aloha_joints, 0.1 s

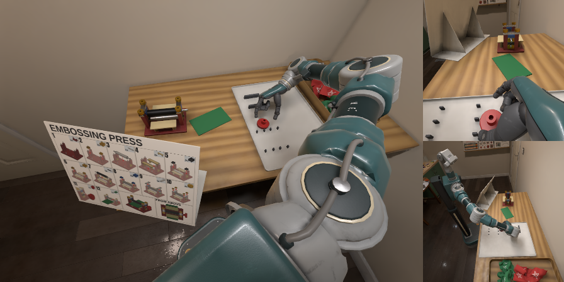R joints 83 80 -120 52 157 -94 -78, 332 -506 862, -47 44 -77, 68 73 1, 44, tips 15 6 125, 15 88 126, 6 43 74, -10 40 66, -21 39 59. Torso joints 673. Base. Head -36 58. Camera 108 -48 1380, 43 -31 -85, -59 -81 0
[1.444, 1.395, -2.094, 0.901, 2.735, -1.633, -1.356, 0.46, 0.015, 0.006, 0.125, 0.015, 0.088, 0.126, 0.006, 0.043, 0.074, -0.010, 0.040, 0.066, -0.021, 0.039, 0.059, 0.673, 0.000, 0.000, 0.000, -0.635, 1.008]

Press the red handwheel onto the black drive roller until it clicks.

[1.365, 1.350, -2.098, 0.842, 2.791, -1.623, -1.412, 0.46, 0.015, 0.006, 0.125, 0.015, 0.088, 0.126, 0.006, 0.043, 0.074, -0.010, 0.039, 0.066, -0.021, 0.039, 0.059, 0.673, 0.000, 0.000, 0.000, -0.635, 1.008]
